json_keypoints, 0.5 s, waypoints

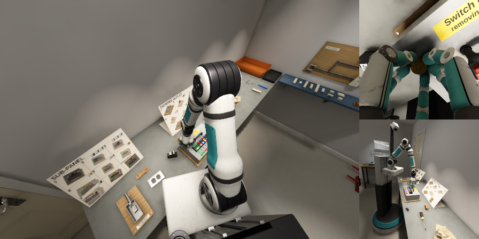R 420 21 113, 0 0 -100, -86 -50 0, 28, tips 0 -20 145, 19 -3 144, 16 14 145, -5 25 146, -23 -7 146. Base. Camera 17 169 921, 62 -15 -77, -23 -97 0
{"arm": {"points": [419.8, 21.9, 233.4, 441.1, 33.5, 113.4, 399.3, 9.3, 113.4], "thumb": [0.0, -19.9, 145.1], "index": [18.7, -3.2, 144.4], "middle": [15.7, 14.0, 145.4], "ring": [-5.5, 24.9, 145.9], "little": [-23.1, -7.2, 146.4]}, "base": [0.0, 0.0, 0.000]}

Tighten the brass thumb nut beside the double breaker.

{"arm": {"points": [420.3, 21.9, 233.5, 423.7, 53.0, 113.5, 417.9, -9.7, 113.6], "thumb": [0.0, -30.1, 146.3], "index": [28.5, -9.1, 146.4], "middle": [17.6, 23.8, 146.5], "ring": [-16.2, 24.8, 146.9], "little": [-28.4, -9.2, 146.3]}, "base": [0.1, -0.2, 0.000]}
